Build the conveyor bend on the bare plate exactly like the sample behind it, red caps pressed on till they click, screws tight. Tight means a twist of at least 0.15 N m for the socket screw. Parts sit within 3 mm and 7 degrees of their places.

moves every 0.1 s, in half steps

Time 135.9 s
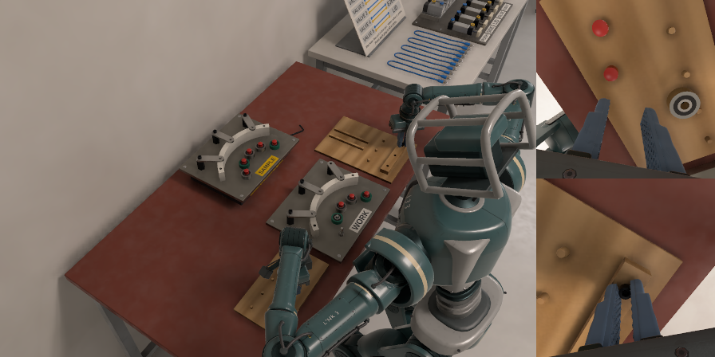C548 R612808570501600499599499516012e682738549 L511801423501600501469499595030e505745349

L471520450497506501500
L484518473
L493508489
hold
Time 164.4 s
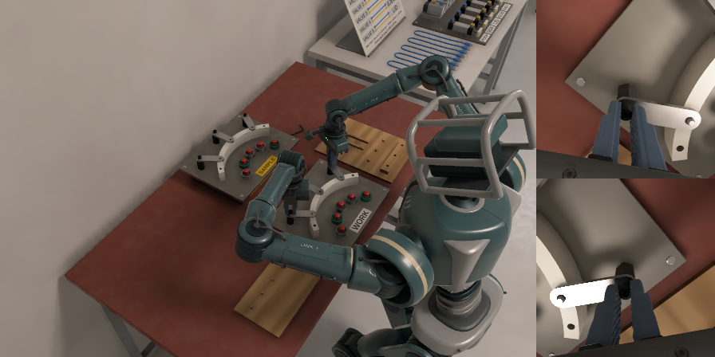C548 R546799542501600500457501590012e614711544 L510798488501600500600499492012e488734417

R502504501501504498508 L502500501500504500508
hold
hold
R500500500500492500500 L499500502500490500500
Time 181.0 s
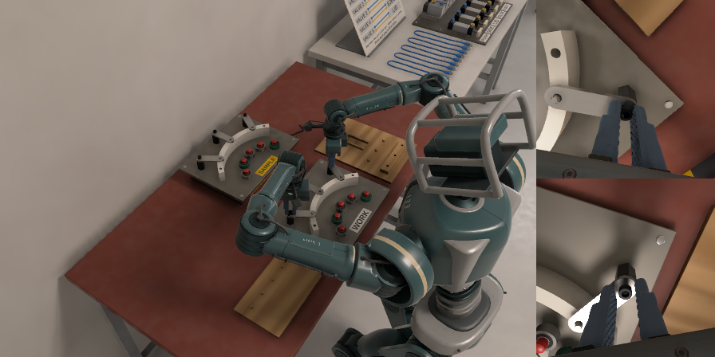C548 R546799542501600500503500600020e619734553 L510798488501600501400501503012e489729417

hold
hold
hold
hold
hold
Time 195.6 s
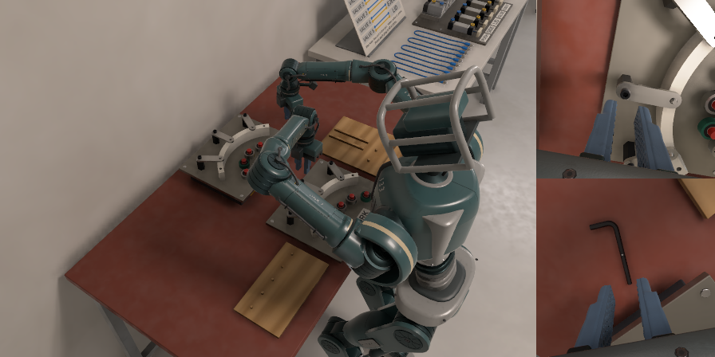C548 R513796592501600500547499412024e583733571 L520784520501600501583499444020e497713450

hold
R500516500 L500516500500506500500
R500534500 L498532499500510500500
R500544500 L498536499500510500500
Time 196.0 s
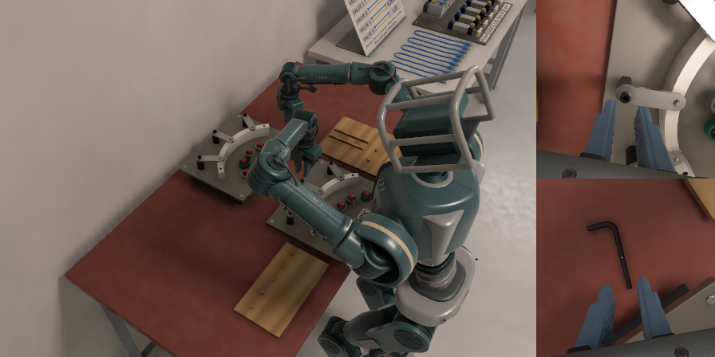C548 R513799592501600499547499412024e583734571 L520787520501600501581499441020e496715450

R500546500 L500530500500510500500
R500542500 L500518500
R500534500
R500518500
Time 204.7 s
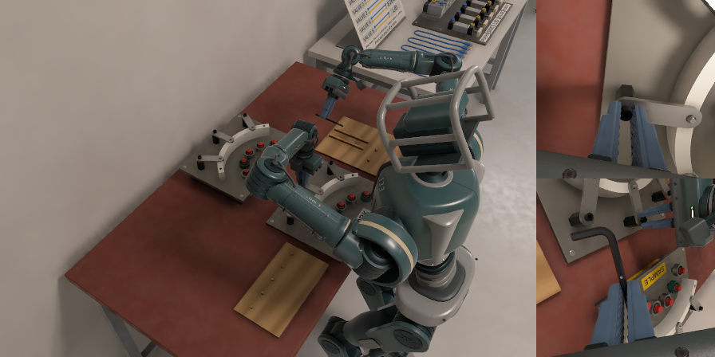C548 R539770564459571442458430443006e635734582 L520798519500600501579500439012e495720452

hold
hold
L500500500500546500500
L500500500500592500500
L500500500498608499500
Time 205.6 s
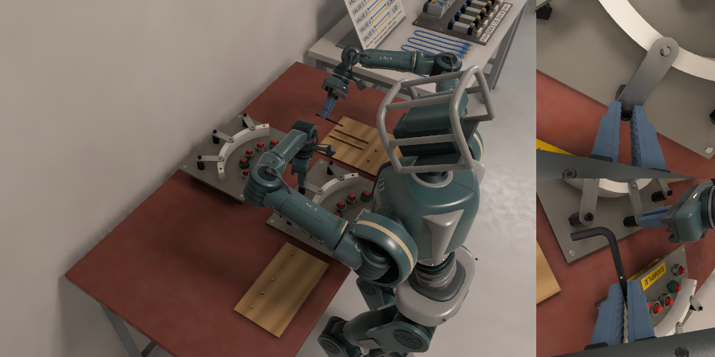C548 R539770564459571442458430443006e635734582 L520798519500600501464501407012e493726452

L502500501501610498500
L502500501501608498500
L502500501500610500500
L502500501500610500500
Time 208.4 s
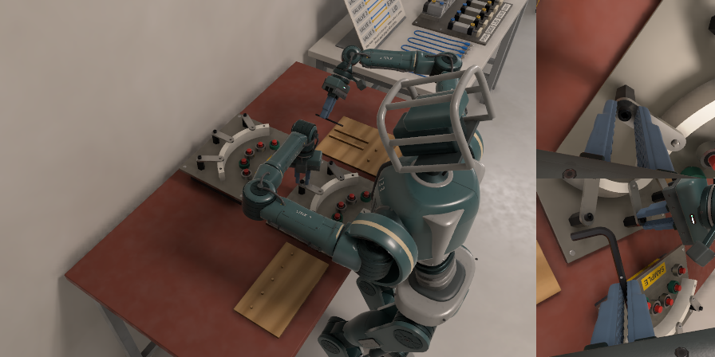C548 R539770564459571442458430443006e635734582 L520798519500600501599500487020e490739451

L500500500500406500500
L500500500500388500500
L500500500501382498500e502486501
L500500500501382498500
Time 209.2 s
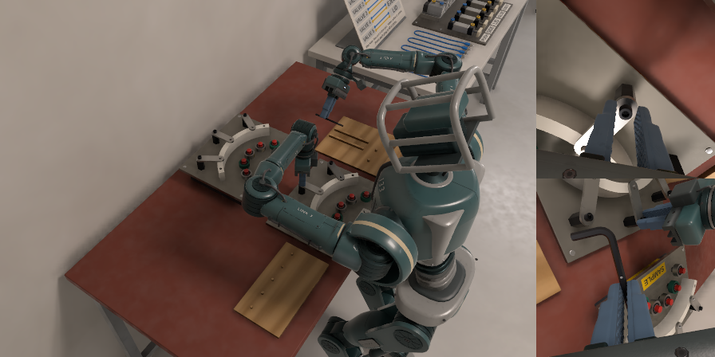C548 R539770564459571442458430443006e635734582 L520798519501600500506500600020e490735451

L500500500500384500500
L500500500500384500500
L500500500500382500500
L500500500500382500500e503482499
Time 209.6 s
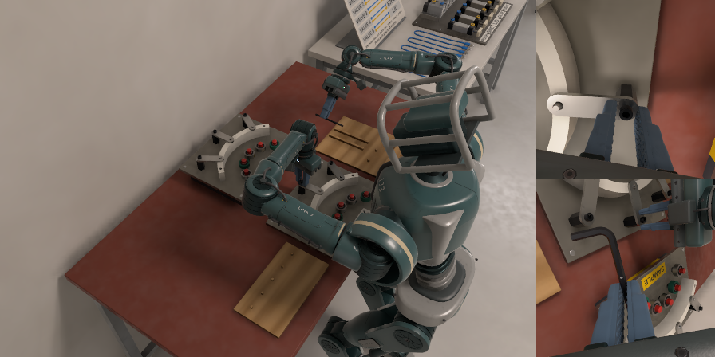C548 R539770564459571442458430443006e635734582 L520798519501600500426501567020e491734451

L500500500500384500500
L500500500500382500500
L500500500500380500500
L500500500500380500500
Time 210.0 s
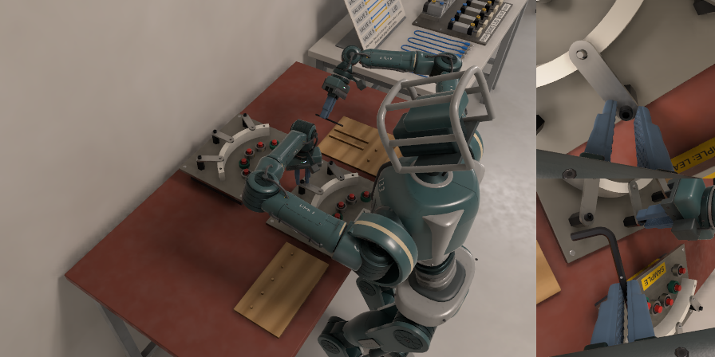C548 R539770564459571442458430443006e635735582 L520798519501600501404502473020e491731451

L500500500500384500500
L500500500499384502500
L500500500499382502500
L500500500500380500500e508476503
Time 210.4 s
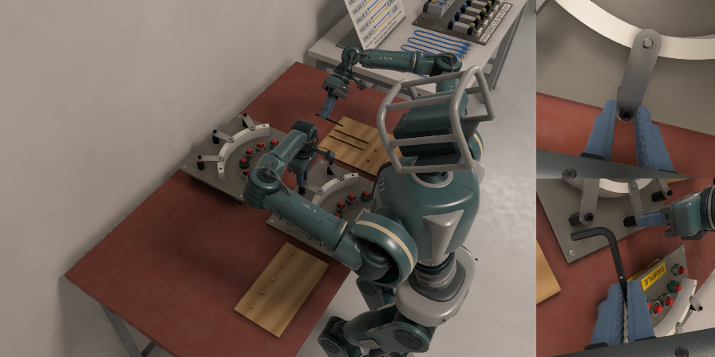C548 R539770564459571442458430443006e635735582 L520798520501600501461501408020e492728451

L500500500500382500500
L500500500502384501500
L500500500500382500500
L498500499500380500500
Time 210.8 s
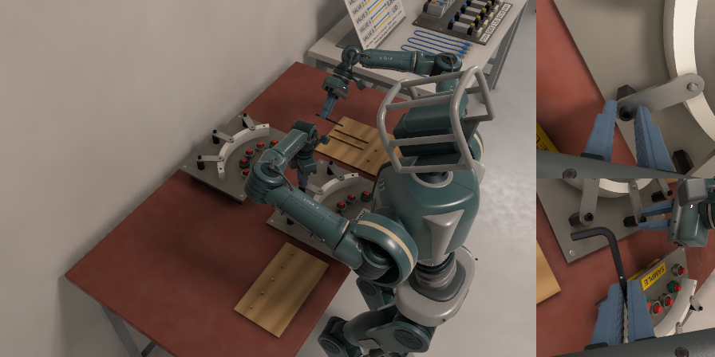C548 R539770564459571442458430443006e635734582 L520798520501600501537501407020e494724452

L500500500500390500500
L500500500500432500500
L500500500500476500480
hold
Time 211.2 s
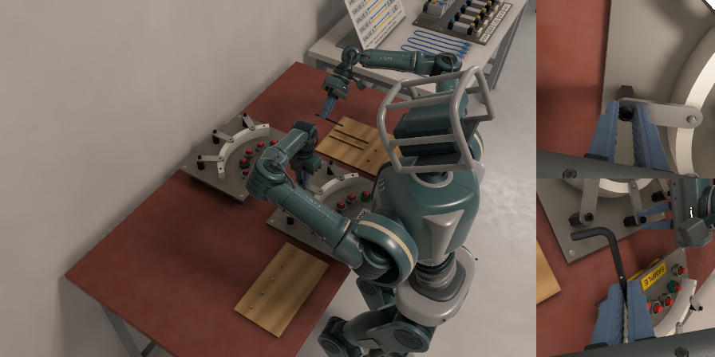C548 R539770564459571442458430443006e635734582 L520798520501600501579500439013e495721452

hold
hold
hold
hold
L500500500500546500500
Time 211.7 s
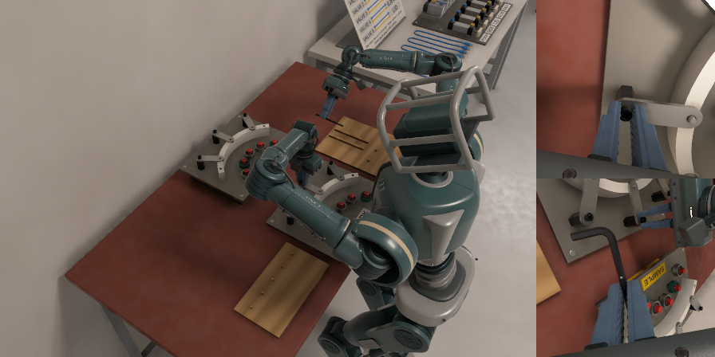C548 R539770564459571442458430443006e635734582 L520798520500600501576500435012e495721452

L500500500500592500500
L500500500500608500500
L500500500500608500500
L500500500500608500500
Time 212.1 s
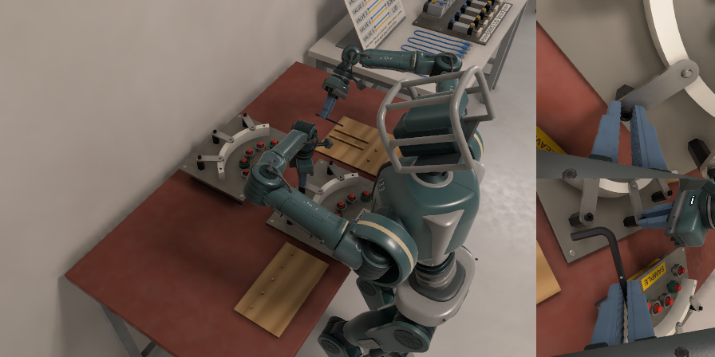C548 R539770564459571442458430443006e635734582 L520798519501600501505501400012e493725452

L500500500500610500500
L500500500500610500500
L500500500500610500500
L500500500500608500500
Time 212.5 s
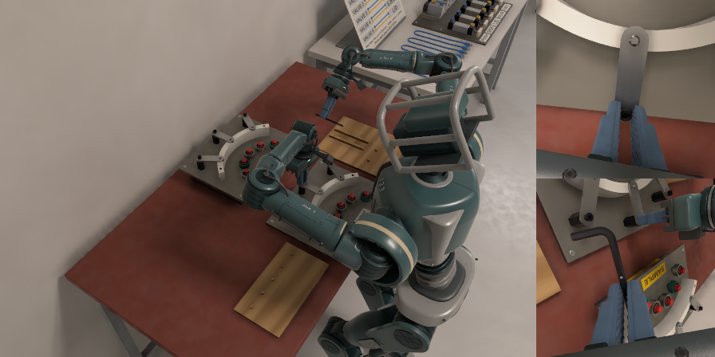C548 R539770564459571442458430443006e635734582 L520798519501600501429501429012e492729451

L500500500500610500500
L500500500500610500500
L500500500500610500500
L502500501500608500500
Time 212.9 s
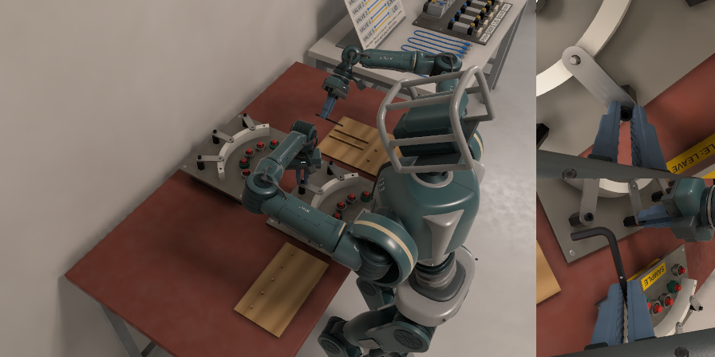C548 R539770564459571442458430443006e635734582 L520798519501600501400501504012e491732451

L502500501500608500500
L502500501500610500500e501502503
L502500501500610500500
L502500501500610500500
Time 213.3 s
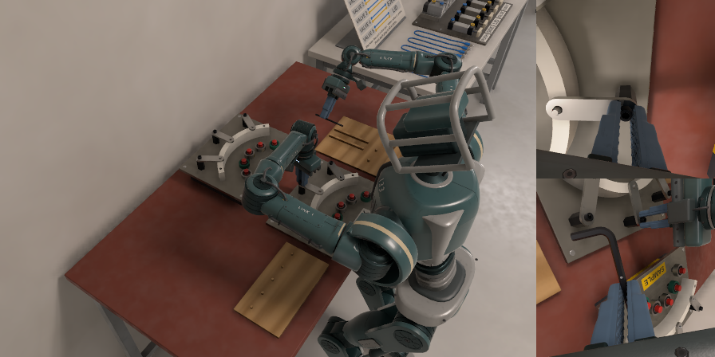C548 R539770564459571442458430443006e635735582 L520798519501600501436500577012e491733451

L502498501500608500500
L502498501500610500500
L502498501500610500500
L502498501500610500500
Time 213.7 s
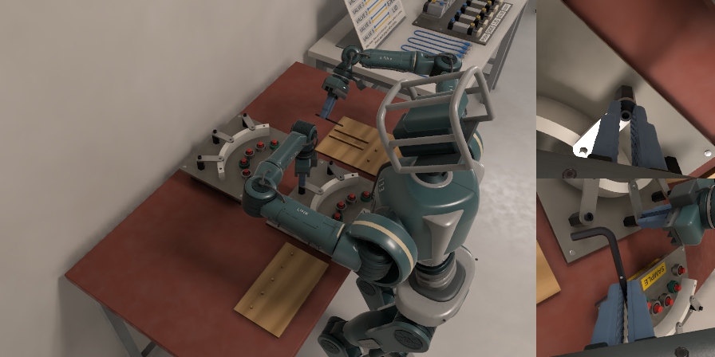C548 R539770564459571442458430443006e635735582 L520798519500600501514499599012e490736451

L502498501498608499500
L502498501498610499500
L502498501500608500500
L502498501500610500500
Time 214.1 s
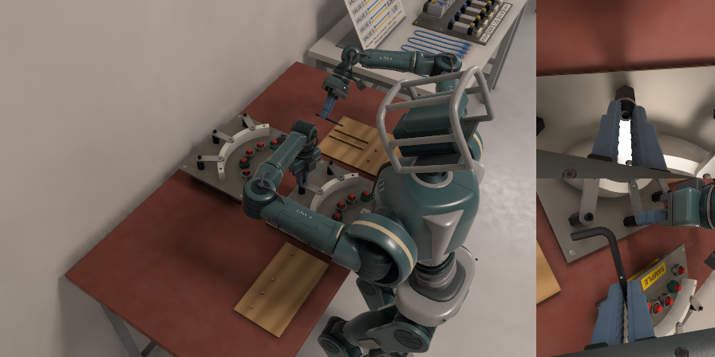C548 R539770564459571442458430443006e635735582 L520798519500600500582499557012e490738451

L502498501500610500500
L502498501500610500500
L502498501500602500500
L502498501500564500500
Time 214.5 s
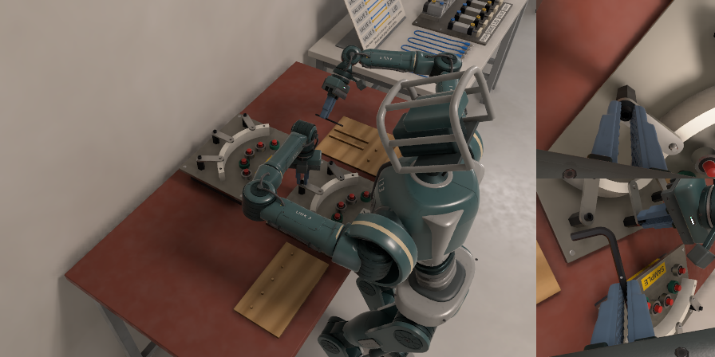C548 R539770564459571442458430443006e635735582 L520798519500600501599500484012e490739451

L502498501500524500510
L502498501500504500507
hold
hold
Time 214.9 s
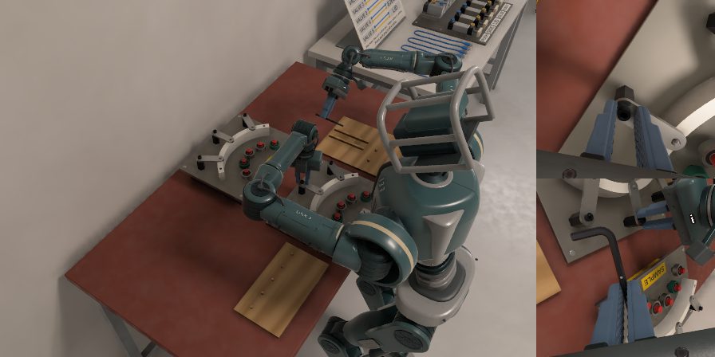C548 R539770564459571442458430443006e635735582 L520798520500600501598500479019e490739451

L498502499500492500500e500494500
L498502499500454500500e500494500
L500500500500416500500
L500500500500398500500
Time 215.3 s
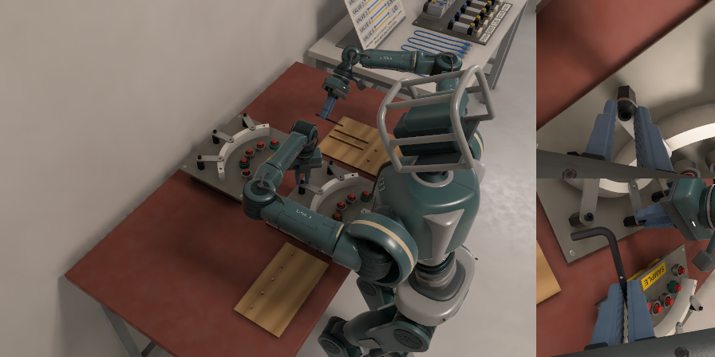C548 R539770564459571442458430443006e635734582 L520798520500600501597500522019e490738451

L500500500500394500500
L500500500501396498500e501488498
L500500500501396498500
L498498499500394500500
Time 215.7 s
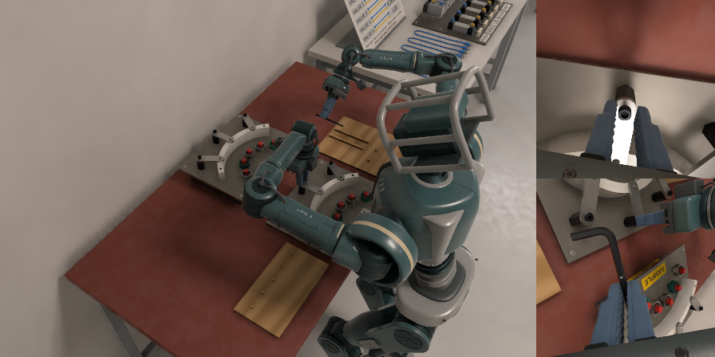C548 R539770564459571442458430443006e635735582 L520798519501600500560499580019e490737451

L500500500500394500500
L500500500500396500500
L500500500500402500500
L500500500500438500500
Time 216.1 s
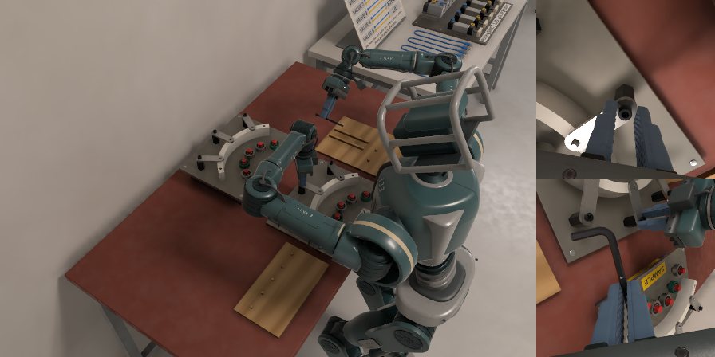C548 R539770564459571442458430443006e635735582 L520798519501600500481500598019e490736451

hold
L500500500500498500500
hold
L500500500500500500481
hold
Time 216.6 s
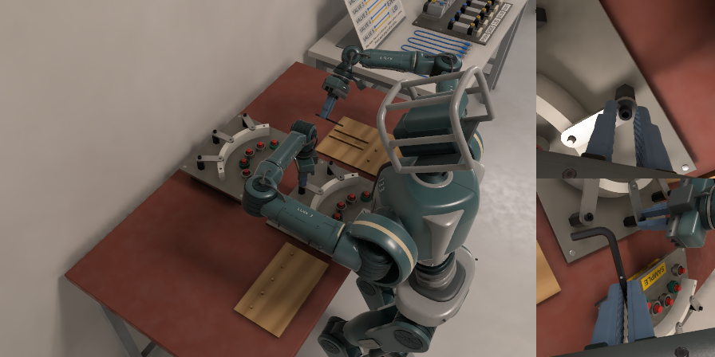C548 R539770564459571442458430443006e635735582 L520798519501600500477500597014e490735451

hold
hold
hold
hold
L500500500500542500500
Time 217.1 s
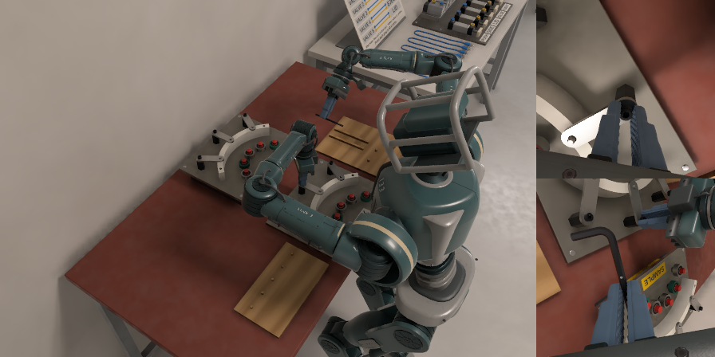C548 R539770564459571442458430443006e635735582 L520798519501600500477500597012e490735451

L500500500500584500500
L500500500500598500500
L499500502500598500500
L499500502500600500500
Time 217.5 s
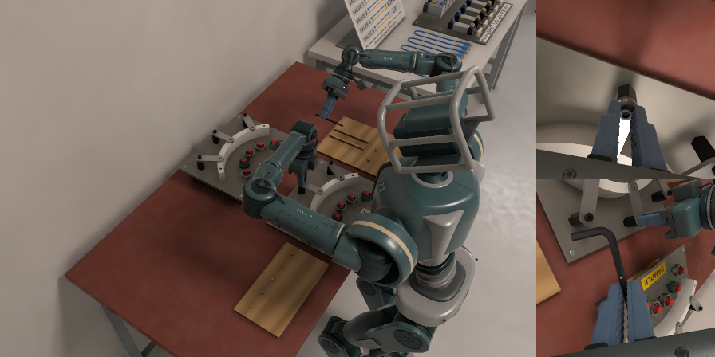C548 R539770564459571443458430443006e635735582 L520798519501600500552499585012e490737451

L499500502500600500500
L499500502500598500500
L499500502500592500500
L501500503502558501500
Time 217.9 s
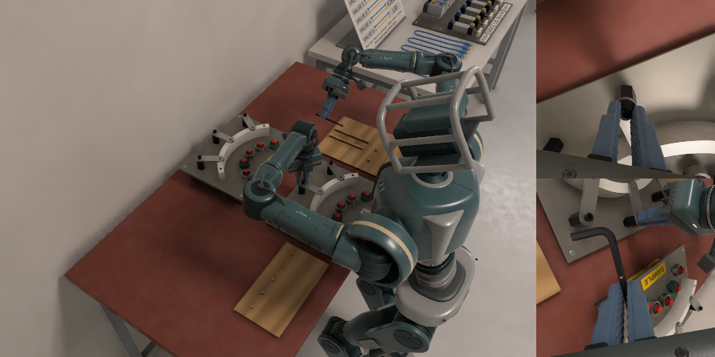C548 R539770564459571443458430443006e635735582 L520798519501600500595499532012e490739451

hold
hold
L501500503500500500500
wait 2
L501500503500498500510
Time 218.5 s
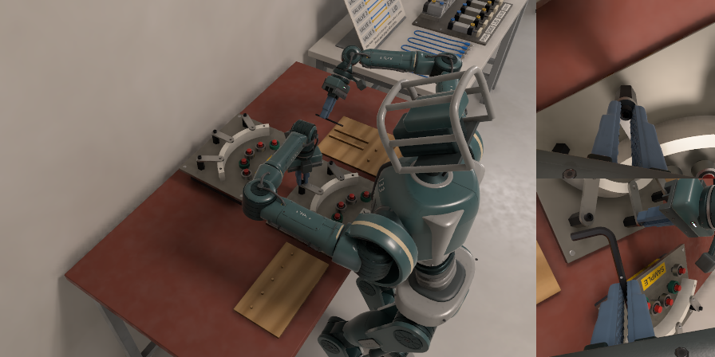C548 R539770564459571443458430443006e635735582 L520798519500600500596500529012e490739451

L501500503500498500509
hold
hold
R497498497 L498494499
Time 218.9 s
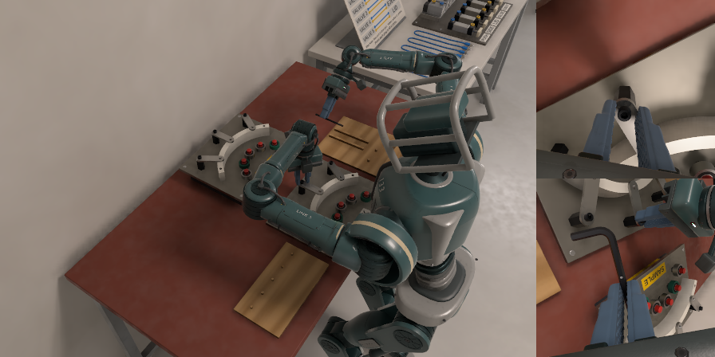C548 R539770564459571442458430443006e635735582 L520798520500600500596500529021e490739451

R487500481 L499472497503500499500e498478493
R473500461 L499448497506496496500
R457500439e463486502 L498428489515482486500
R445500426e453480501 L493416478528466474503
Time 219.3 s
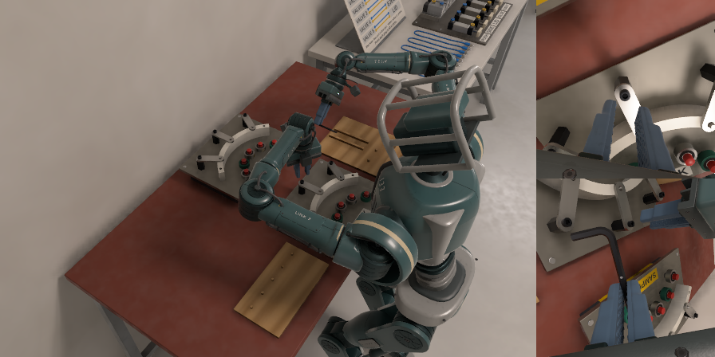C548 R532770554459571442458430443006e630733582 L520785518507599510592490538022e488734446

R439500418e441480499 L487418470539454459500
R440500416e440482496 L484424465543448447500
R441498419 L486432466539450441500
R441498419 L488440468534456444500
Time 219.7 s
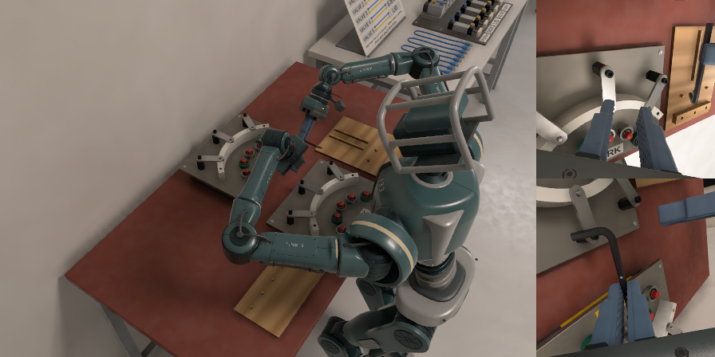C548 R518769536460571443458430443006e616729581 L516769510533582546560444557024e480739418

R444500422 L491456476524470455500
R447500427 L493470485515482469500
R458500443 L498486495505492485500
R469500460 L500496500
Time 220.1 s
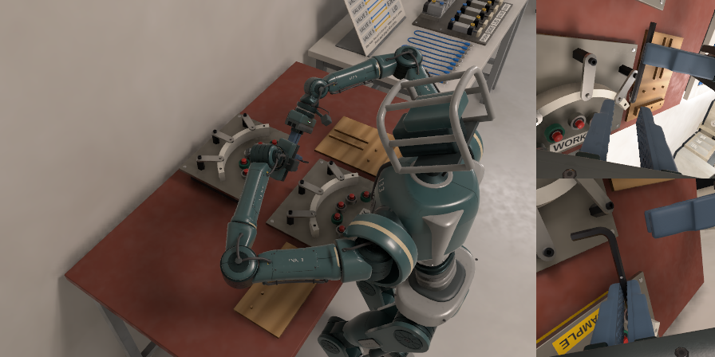C548 R508770522460571443458430443006e602726577 L515763507541570558540429558024e480744405

R486500480 L500500500500500500500
R496498494
hold
hold
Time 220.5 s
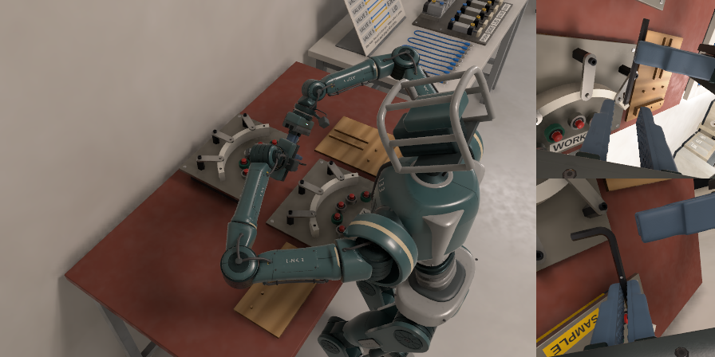C548 R506769520459571443458430443006e599725576 L515763507541570558541429557024e480744405

L507512511499500497500
L514522520499502497500
L514526520
L512520515
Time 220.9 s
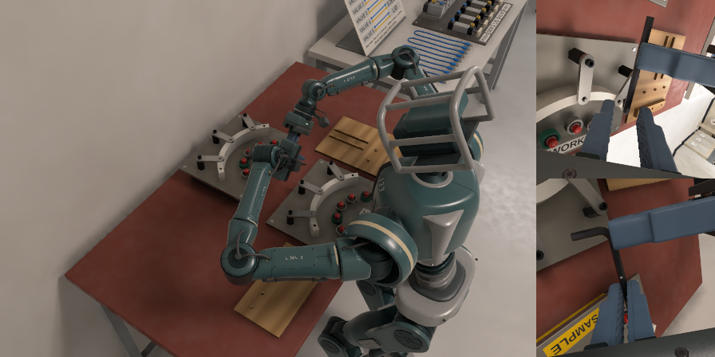C548 R506769520459571443458430443006e599725576 L517768511542570557540429558024e480746408

L508510509
L503504503
hold
L500500500500500500476
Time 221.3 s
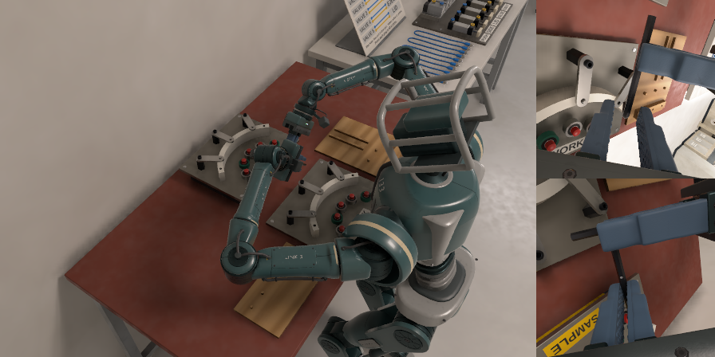C548 R506769520459571443458430443006e599725576 L518768512542570557540429557024e479747409

hold
hold
hold
hold
